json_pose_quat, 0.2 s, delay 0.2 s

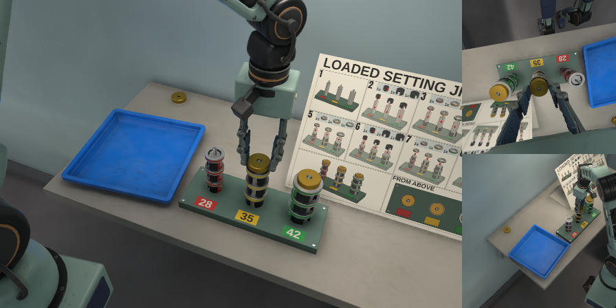R 376 -289 155, 1 0 -100, 6 100 0, 43. Base. Camera -133 -333 653, 70 14 -70, 22 -98 2
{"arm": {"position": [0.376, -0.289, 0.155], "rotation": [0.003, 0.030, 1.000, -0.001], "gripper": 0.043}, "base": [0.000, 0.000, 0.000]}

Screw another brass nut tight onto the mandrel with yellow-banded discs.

{"arm": {"rotation": [0.004, 0.285, 0.959, -0.002], "gripper": 0.058}}
